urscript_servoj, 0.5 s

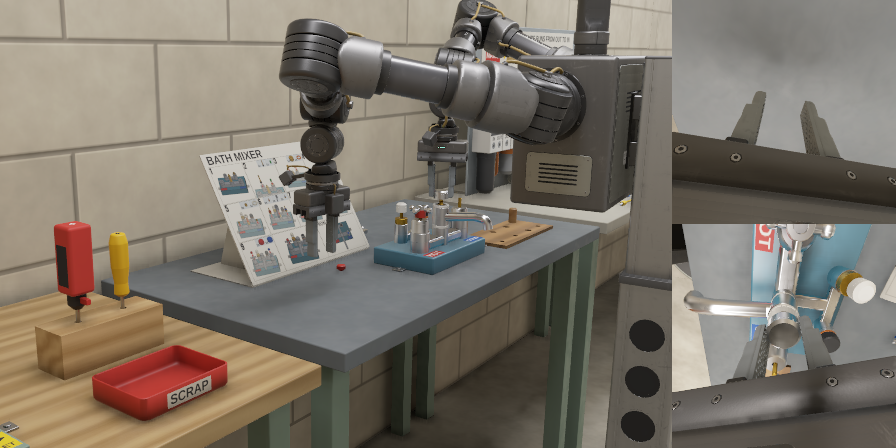R joints 117 10 -111 127 -62 12 -81, 388 -84 984, 0 -1 -100, 96 28 0, 33. L joints 109 44 -121 118 -68 4 -32, 462 310 923, 1 -1 -100, -23 -97 0, 39. Torso joints 727. Base. Camera -346 1535 1304, 52 -82 -22, -84 -54 1
servoj([2.0346, 0.1706, -1.9374, 2.2169, -1.0823, 0.2030, -1.4188]) # right
rq_move(177) # right
servoj([1.9086, 0.7644, -2.1156, 2.0659, -1.1803, 0.0633, -0.5514]) # left
rq_move(164) # left
set_torso([0.727])
set_base([0.000, 0.000, 0.0000])

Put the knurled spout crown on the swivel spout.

servoj([2.0234, 0.1680, -1.9418, 2.2168, -1.0833, 0.1881, -1.4179]) # right
rq_move(200) # right
servoj([1.9089, 0.7653, -2.1156, 2.0675, -1.1804, 0.0627, -0.5508]) # left
set_base([0.000, 0.000, 0.0001])
